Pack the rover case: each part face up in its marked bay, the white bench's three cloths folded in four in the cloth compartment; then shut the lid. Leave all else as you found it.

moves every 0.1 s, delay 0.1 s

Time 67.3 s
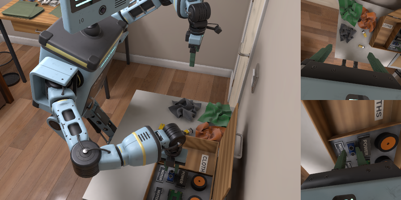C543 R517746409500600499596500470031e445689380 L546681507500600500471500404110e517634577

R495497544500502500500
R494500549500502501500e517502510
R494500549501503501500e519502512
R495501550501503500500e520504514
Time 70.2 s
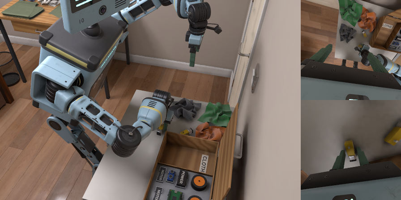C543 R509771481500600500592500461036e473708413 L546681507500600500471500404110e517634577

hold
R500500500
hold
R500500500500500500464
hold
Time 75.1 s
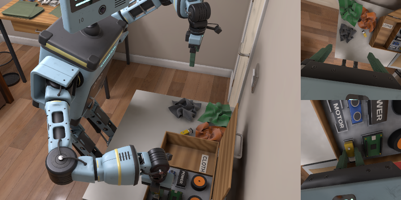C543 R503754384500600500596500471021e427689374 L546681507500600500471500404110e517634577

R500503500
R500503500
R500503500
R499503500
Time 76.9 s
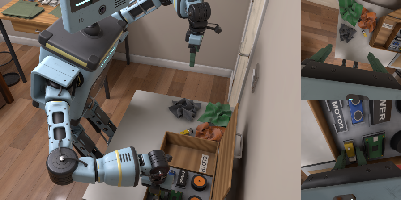C543 R503756384500600500596500471027e427690374 L546681507500600500471500404110e517634577

hold
hold
R500495500
R501489500
R502482502
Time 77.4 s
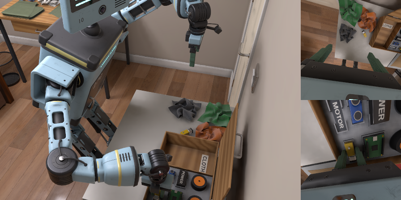C543 R503754384500600500596500471027e427689374 L546681507500600500471500404110e517634577

R503478507500502500509
R507482518500505500500
R512489530500507500500
R516495540500509500500
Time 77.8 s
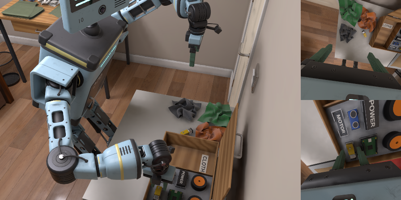C543 R506747392500600500594500465036e431688374 L546681507500600500471500404110e517634577

R519499545500511500500
R520501548500511500500e532504513
R519501548500511500500e534503516
R519501548500511500500e533505518
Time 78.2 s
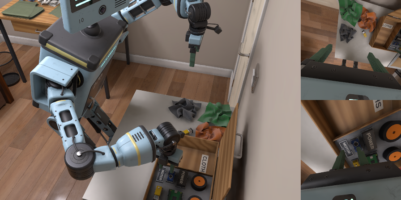C543 R514746410500600500587500452036e441690378 L546681507500600501471500404110e517634577

R519502548501511500500
R519502548501512500500
R520500548500512500500
R520501548500511500500
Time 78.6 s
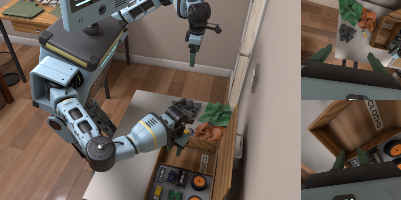C543 R523747434500600500576500435036e459693390 L546681507500600501471500404110e517634577

R520501547500511500500e531502530
R519501547500511500500
R519500547500511500500
R519501547500511499500
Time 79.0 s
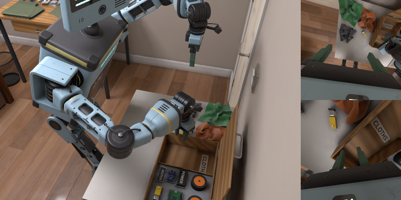C543 R532747454499600500564500423036e473695405 L546681507500600500471500404110e517634577

R519502545500511499500
R516508538500509500500
R512514529500506500500
R508520518
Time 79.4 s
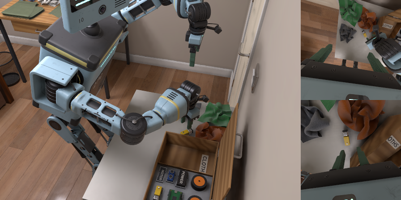C543 R539750470499600499553500415036e480696418 L546681507500600500471500404110e517634577

R505523510e502507511
R503519505
R502512503
R501507501
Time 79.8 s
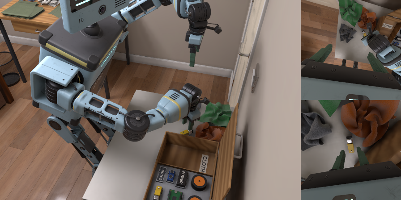C543 R541759475500600499552500415036e482700425 L546681507500600500471500404110e517634577

hold
hold
hold
R500507500501502500497
R501516501501504500500
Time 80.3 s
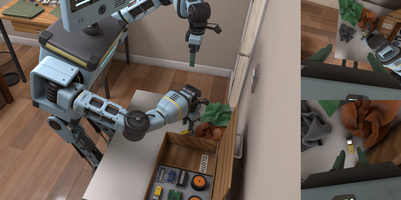C543 R541760475500600500551500414033e482701425 L546681507500600500471500404110e517634577

R501523501500505500500
R501525501500504499500
R500519500
R500511499500501500500
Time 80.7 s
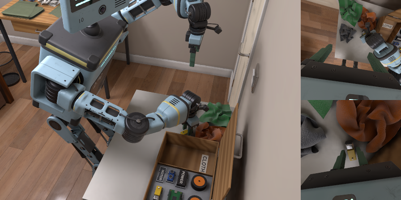C543 R541770475500600500547500411033e481706427 L546681507500600500471500404110e517634577

R500505500
hold
R500500500
hold
R500500499500500500467
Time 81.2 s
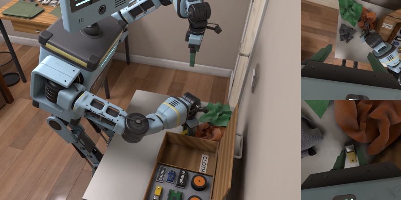C543 R541771475500600500546500411033e481707428 L546681507500600500471500404110e517634577

hold
R500500500
hold
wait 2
R500495500
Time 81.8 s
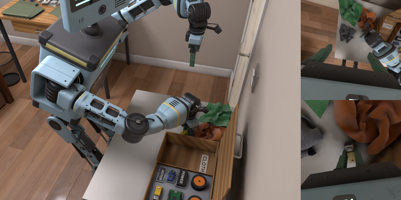C543 R541771475500600500546500411021e481707427 L546681507500600500471500404110e517634577

R499489500
R499480499
R499473498
R499466498e503482491
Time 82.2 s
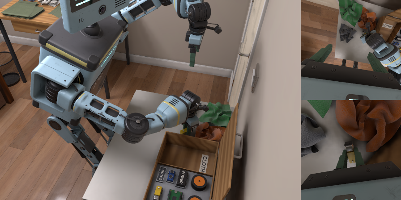C543 R541765474500600500546500411021e481703425 L546681507500600500471500404110e517634577

R499464498e503480491
R497466493500498500500
R494472488500496500500
R490480480500493500500
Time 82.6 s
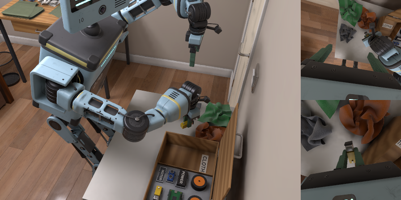C543 R540750472501600500548500412021e481696419 L546681507500600500471500404110e517634577

R486488472500490501500
R483495465500488501500
R481499461500487500500
R480500461500486500500
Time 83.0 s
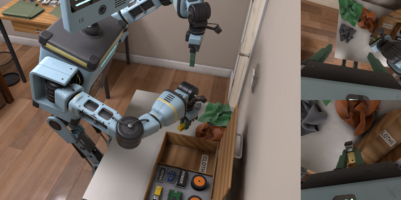C543 R533745459500600500561500421021e474695406 L546681507500600500471500404110e517634577

R480499461500486500500e475494468
R481500461500486501500
R481500460500486501500
R481500460500486500500
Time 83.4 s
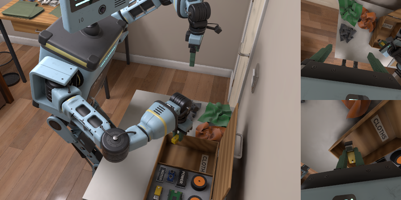C543 R526745444500600501575500434021e465693395 L546681507500600500471500404110e516634577

R481499461499486500500
R480500461499486500500
R481500461500486500500
R482501462500487500500
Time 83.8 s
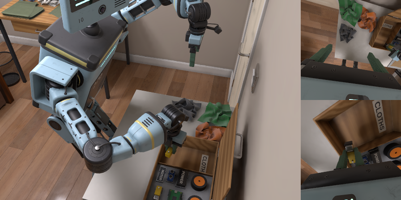C543 R516745424501600500589500455021e448692382 L546681507500600500471500404110e517634577

R483502465500488500500e473493485
R486507473500491500500e479495489
R491511480499494500500
R494515488
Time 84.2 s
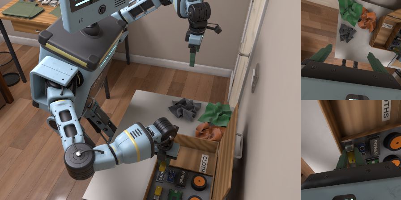C543 R509748411500600501595500469021e438690377 L546681507500600500471500404110e517634577

R497515494500499500500
R498512497
R500507498
hold
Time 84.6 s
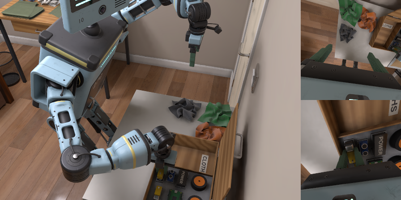C543 R508753408500600500596500471021e436692377 L546681507500600500471500404110e517634577

R500501500
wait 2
R500501500
R500502500
R500503500
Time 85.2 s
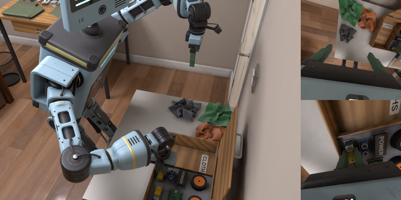C543 R508754408500600500596500471021e437692377 L546681507500600500471500404110e517634577

R500503500
R500503500
R500503500
R500503500
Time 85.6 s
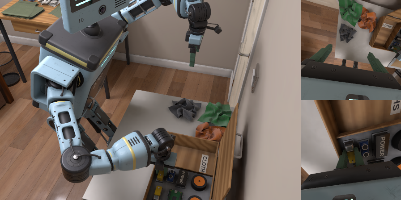C543 R508755408500600500596500471021e437693377 L546681507500600500471500404110e517634577

R500503500
R500503500
R500504500
R500500500
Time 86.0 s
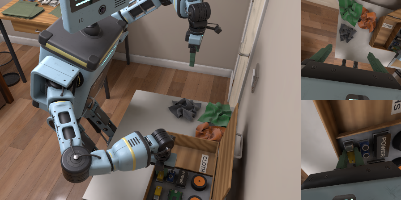C543 R508756408501600500596499471021e436693377 L546681507500600500471500404110e517634577

hold
hold
hold
hold
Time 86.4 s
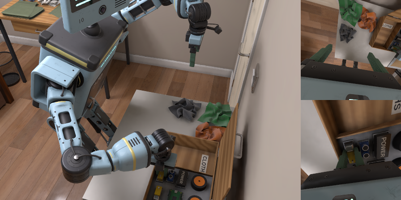C543 R508756407500600500596500471021e437693377 L546681507500600500471500404110e517634577

hold
R500500500500500500510
R500500500500500500506
hold
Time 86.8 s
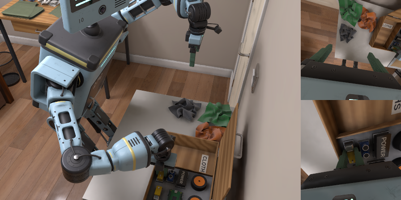C543 R508756407500600500596500471030e437693377 L546681507500600500471500404110e517634577

hold
hold
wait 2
L499501498499500501500
L497502495497499502500
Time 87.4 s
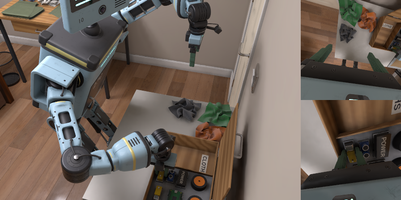C543 R508756408500600500596500471027e437693377 L546681506499600500471500404110e517634577

L495503492495499502500
L493504488494498503500
L491504485492497505500e502503501
L489504481489497507500e502504503
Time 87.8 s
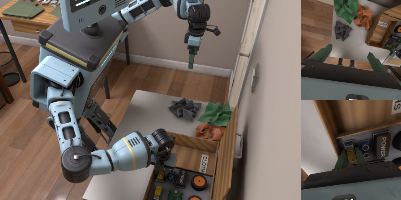C543 R508756407500600500596500471027e437693377 L543683501494599490474489404110e518636578

L487504479487496508500e503506505
L485504476486495510500e505510504
L484500473485493512500e505511504
L483498471484492514500e505511504
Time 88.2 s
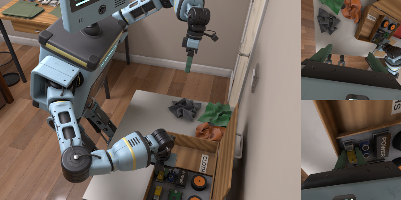C543 R508756408500600500596500471027e437693377 L536684491481593469486466407110e519639580

L481493470483491515500e505512506
L481489470482489517500e505513507
L484486470481487520500e505515509
L486481471481485522500e506517508
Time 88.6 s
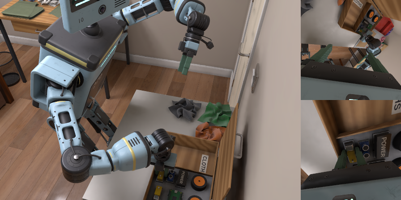C543 R508756408500600500596500471027e437693377 L528680477466574442513443419110e522645582

L489476472482484524500e505516508
L494474475482483527500e505517508
L500471478482482529500e505518509
L507471482484481531500e504519510
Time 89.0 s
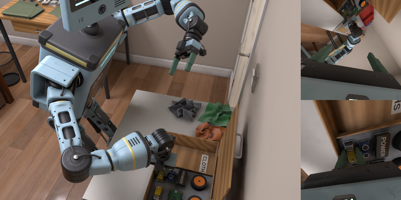C543 R508756407500600500596500471027e437693377 L525669466462540417556438445110e524652585

L514472486485480533500e504520509
L521473491486479535500e503519510
L528478496487478537500e502520512
L534485501489478538500e502521510
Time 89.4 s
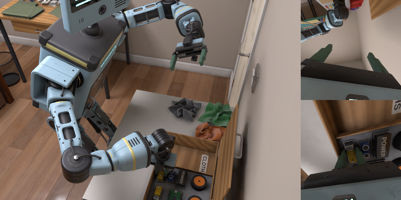C543 R508756407500600500596500471027e437693377 L534657461480505402594472479110e525660590

L539493506490478539500e501522512
L541501510491478539500
L542511514493478540500
L540521518495479540500
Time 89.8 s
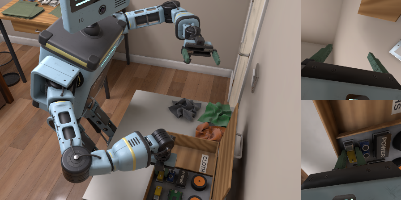C543 R508756408500600500596500471027e437693377 L552658465516492402594531513110e525669594

L538530522497479540500e498518511
L532538524498479539500
L526545526500479539500
L520551529501480538500e497516510
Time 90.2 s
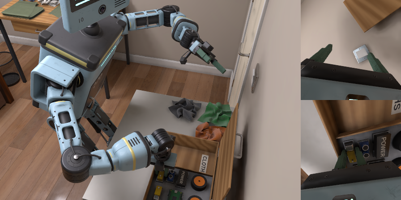C543 R508756408500600500596500471027e437693377 L565671474544506410558574534110e524675598

L514556533503480536500e496518511
L509562538505480536500e494517513
L505565544507479535500e493514515
L498569549509479534500e492513516
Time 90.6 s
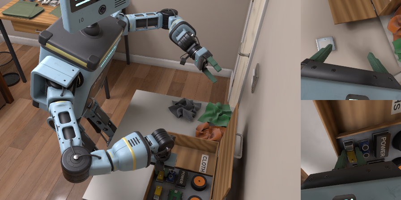C543 R508756407501600500596500471027e437693377 L571701493557545431490587549110e522683605

L491567551510479532500e491513517
L484559551510480529500e491511516
L478555549511481527500e491510515
L474548547512483526500e491510514
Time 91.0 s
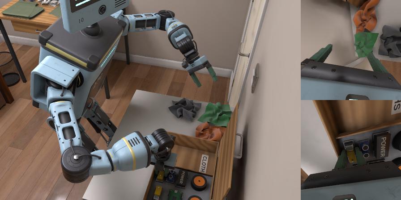C543 R508756408500600500596500471027e437693377 L564728516546578458439562549110e517689613

L472540544511485523500
L471534542511486521500
L471527538511488519500
L472522533510490517500e494505507
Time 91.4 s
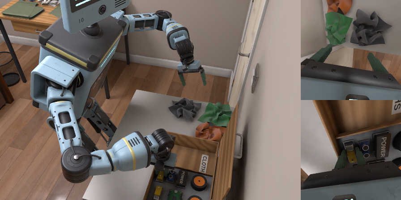C543 R508756408500600500596500471027e437693377 L551743534524595480414530541110e514691618

L475518529510491514500e494507507
L478513526509493512500e495505506
L481510521507494510500
L484507516505495508500
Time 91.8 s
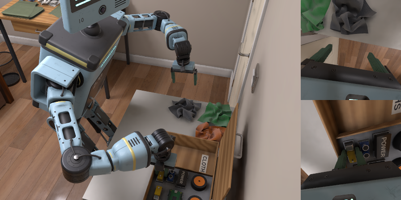C543 R508756408500600500596500471027e437693377 L541750546507600495406508532110e511694622

L488505512504497506500
L492503509503498504500
L496501504502499502500
hold
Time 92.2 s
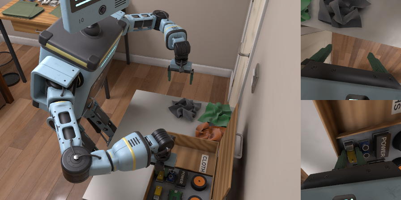C543 R508756408500600500596500471027e437693377 L537751550500600500404500529110e510694623

hold
R500495500
R500489500
R501482502 L500500500
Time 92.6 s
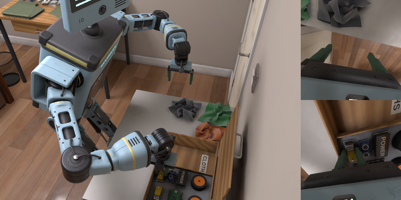C543 R508754408500600500596500471027e436692377 L537751550500600500404500529110e510694623

R501478506500500500511
R502480516500501500500
R504486527500502500500
R506494539500503501500
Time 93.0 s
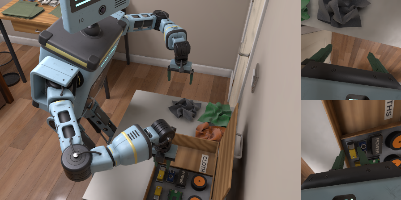C543 R509745414501600500595499470038e440690378 L537751550500600500404500529110e510694623

R507500547500504501500e528504515
R507502551500504500500e530504518
R507501551500503500500e531506520
R507502551500503500500e532508523
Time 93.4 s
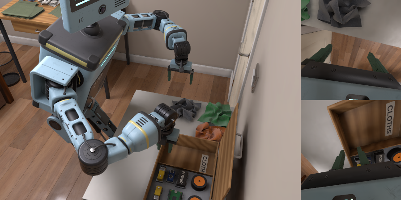C543 R511746433500600500594500465038e450692383 L537751550500600500404500529110e510693623

R507502551501504500500e531507526
R507501552501504500500
R507502551500504500500
R507502551500504500500
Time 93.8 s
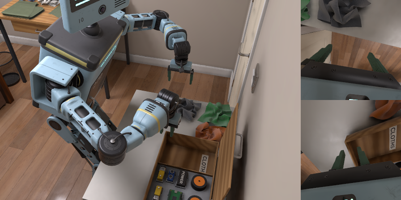C543 R515746459500600500591500459038e467696398 L537751550500600500404500529110e510694623

R507502551500503500500
R507502551500503500500
R507501550500504500500e523501539
R507501550501504500500e521500540
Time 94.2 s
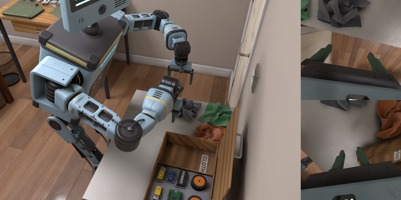C543 R518747481499600499589500454038e479698416 L537751550500600500404500529110e510694623

R507501551501504500500e519501542
R507503550500503500500
R507504547500503499500
R506509541500503499500
